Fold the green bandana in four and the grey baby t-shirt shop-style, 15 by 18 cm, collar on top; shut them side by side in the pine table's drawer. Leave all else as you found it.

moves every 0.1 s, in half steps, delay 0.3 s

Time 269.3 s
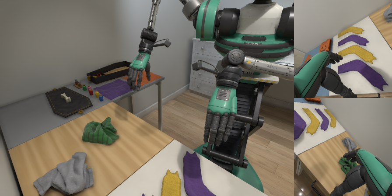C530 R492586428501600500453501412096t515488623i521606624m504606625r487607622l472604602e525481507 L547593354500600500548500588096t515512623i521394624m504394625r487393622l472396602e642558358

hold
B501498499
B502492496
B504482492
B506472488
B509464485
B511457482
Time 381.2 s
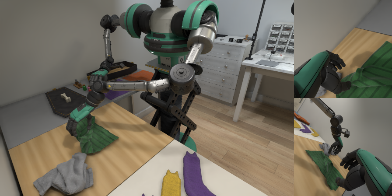C530 R428609459489582443485442420034t515522625i521571625m504571625r488572622l473573610e429535574 L419624395492600496587509549044t515483625i521424625m504424626r487423622l472421609e529568395

L504522513501492496500i500512500m500512500r500512500l500511500
L504522513503492497500t500489498i500506499m500503499r500506500
L504522510503490497500t500499500i500502500m500502500r500502500l501502500
L503522508503490497500t500495498i500504499m500503499r500501500l501502500
L501520507501492496500t501485494i500510497m500507498
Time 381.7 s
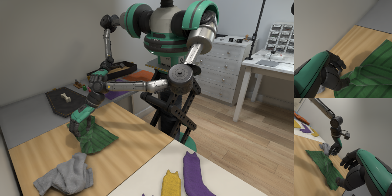C530 R428609459489582443485442420034t515522625i521571625m504571625r488572622l473573610e429535574 L420626396494600496585507552022t515471625i521434626m504434626r487434622l472430610e528569396

L501520504501492496500t500499500i500501500m500501500
L501520501501492496500t500495499i500502500m500501500
L501520501t499510503i500495502m500498501
L500518500501498499500
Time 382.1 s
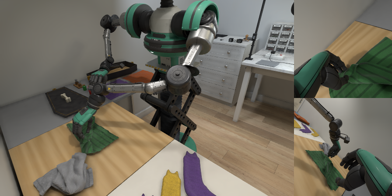C530 R428609459489582443485442420034t515522625i521571625m504571625r488572622l473573610e429535574 L421631398497600498582504557008t516463622i521440624m504438624r488436622l473434610e526571399

L500518500
L500518500t500503501
L500518500
L499514501
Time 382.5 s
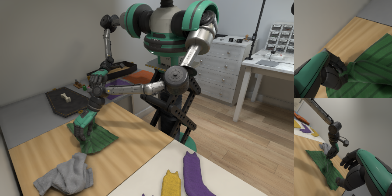C530 R428609459489582443485442420034t515522625i521571625m504571625r488572622l473573610e429535574 L421635398499600499580502560013t515466623i521438625m504438625r488437622l473435610e525572401

L500512500
L500512500
L501510499
L500508500
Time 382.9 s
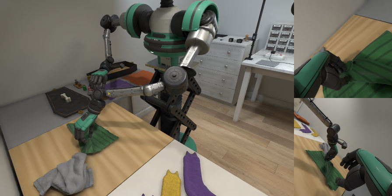C530 R428609459489582443485442420034t515522625i521571625m504571625r488572622l473573610e429535574 L421638398499600499580501560017t515469624i521438625m504438625r488437622l473435610e524573402

L500506500
hold
L503504500
Lm500499501
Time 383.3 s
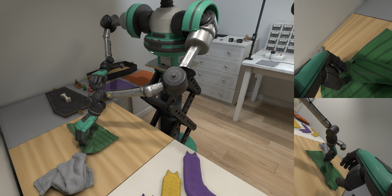C530 R428609459489582443485442420034t515522625i521571625m504571625r488572622l473573610e429535574 L421641398499600499580502560016t515469624i521438625m504438625r488437622l473435610e524574403

hold
Li501499500
R500500500 L500504500t500504500i501496500m500495501r500498500l500498500
L499504499i501495500
L496504496t500507500i500493500m500492501r500495500l500495500
L496504496t500506500i500494500m500492501
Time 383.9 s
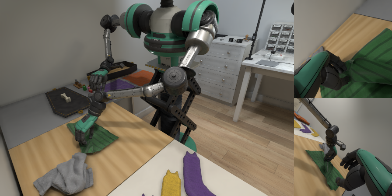C530 R428609459489582443485442420034t515522625i521571625m504571625r488572622l473573610e429535574 L421641398498600499580502560016t515469624i521438625m504438625r488436622l473435610e524574403

L496504496t500508500i500492500m500490500r500495500l500495500
L496502496t500507500
L496502496t501509500i499493500m500491500r500496500l500496500
L496502496m500494501
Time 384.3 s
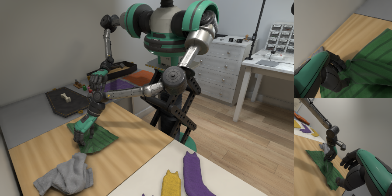C530 R428609459489582443485442420034t515522625i521571625m504571625r488572622l473573610e429535574 L420641397499600499580502560028t515474624i521431625m504432625r487432622l473430610e523574404

L496502496t500509501i499494501m500493501r500496500l500495500
L496502496i500499501e494494497
L496502496t500509500i500499500m500494500r500495500l500495500e494494497
L496502496m500498500e494496500
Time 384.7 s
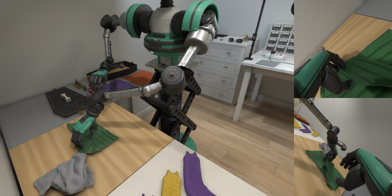C530 R428609459489582443485442420034t515522625i521571625m504571625r488572622l473573610e429535574 L419641397499600499580502560045t515482624i521423625m504422625r487426622l473424610e522573404

L497502497t501509500i500497500r500495500l500496500e496498504
L497502497m500501500
L497502497t501507500i500496500m500498500r500495500l500496500
L494502497t500505500m500498500
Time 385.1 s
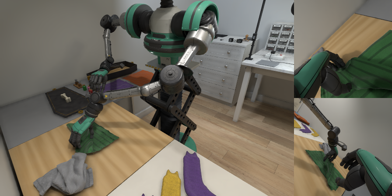C530 R428609459489582443485442420034t515522625i521571625m504571625r488572622l473573610e429534574 L418641396499600499580501560054t515488624i521422625m504418625r487422622l473420610e521572404

L494502497t500506500i500496500m500495500r500495500l500495500
L496502496
L496502496t500506500i500495500m500493500r500496500l500496499
L496502496
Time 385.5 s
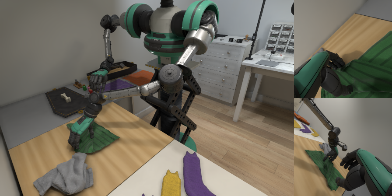C530 R428609459489582443485442420034t515522625i521571625m504571625r488572622l473573610e429535574 L417641395499600499580501560062t515494624i521418625m504417625r487417622l472415610e520572405

L497502497t500502500m500499500
Lt500496500i500502500m500502500r500504500l500502500
Lt500486500i500507500m500505500r500506500l500503500
L500500500t501477500i500511500m500506500l499502499
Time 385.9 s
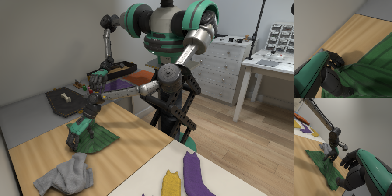C530 R428609459489582443485442420034t515522625i521571625m504571625r488572622l473573610e429535574 L416641394499600499580501560073t515499624i521412625m504410625r487412622l473412610e519571405

Lt501477499i500511499m500507499r500504500l499501498
L499502499t501486499i500508499m500507499r500506500l499504498
Li500506500m500508500r500510500l500508499
Lt500499500i500504500m500507500r500510500l500509500
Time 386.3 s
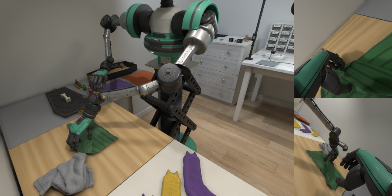C530 R428609459489582443485442420034t515522625i521571625m504571625r488572622l473573610e429535574 L416641394499600499580501560051t515485625i521421625m504416625r487418622l473417611e519571405

Lt500501500r500508499l500507500
Li500502500m500503500r500505500l500505500
Lm500502500r500503500l500504500
Ll500502500
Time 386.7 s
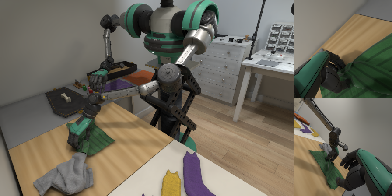C530 R428609459489582443485442420034t515522625i521571625m504571625r488572622l473573610e429535574 L416641394499600499580501560035t515477624i521429625m504425625r487429622l472426609e519571405

L500500500497500503500t500505501i500496501m500497501r500495500l500495501
L499498499t500506501i500494501r500492500l500492500
L497500497t500509501i500491500m500493500r500488500l501489500
L496500496t500505501i500496500m500498500r500495500l500494499
L496502496t500504500m500499500r500498500l500497500
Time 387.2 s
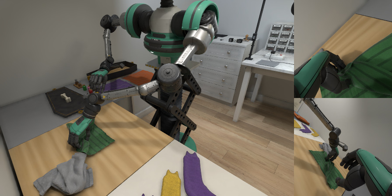C530 R428609459489582443485442420034t515522625i521571625m504571625r488572622l473573610e429535574 L416641394498600499580502560035t515478624i521429625m504427625r487431622l472429609e519571405

L496502496t500499500r500502500
L496502496t500493499i500503499r500506500l500506500
L496502496t501484498i500507499m500503499
L494502494t502473494i500513498m500506499
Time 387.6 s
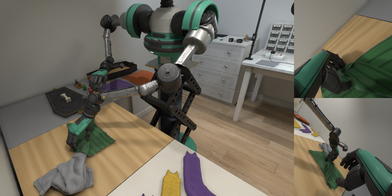C530 R428609459489582443485442420034t515522625i521571625m504571625r488572622l473573610e429535574 L415641394498600498580503560046t515483625i521422626m504422625r487422622l472420609e518571406

L494500494t504464487i500518496m500511497r500502500l500502500
L493498496t503471488i500517495m500511497r500504500l500504500
L494498497t501485494i500511497m500509498r500506500l500506500
L494498497t500496500i500508499m500505500r500506500l500506500
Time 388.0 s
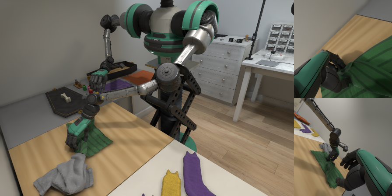C530 R428609459489582443485442420034t515522625i521571625m504571625r488572622l473573610e429535574 L414641393498600498580503560026t516469622i521430625m504425625r487428622l472425609e517571406

L496500496t500497500r500505500l500506500
L496500496t500499500i499508498m500503500r500505500l500505500
L497500497t499502502i499505499m500502501r500504500l500504500
Lt499506503i500502500m500501501r500503500l500503500
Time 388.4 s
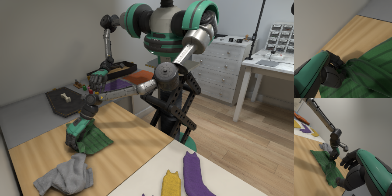C530 R428609459489582443485442420034t515522625i521571625m504571625r488572622l473573610e429535574 L413641392498600498580503560000t517451617i521437624m504435623r487433622l472431609e516570407

Lt499507503m500500501r500502500
L500500500i500500501r500503500l500502500
Lt499505502i500499501
Lt499504502i500498501
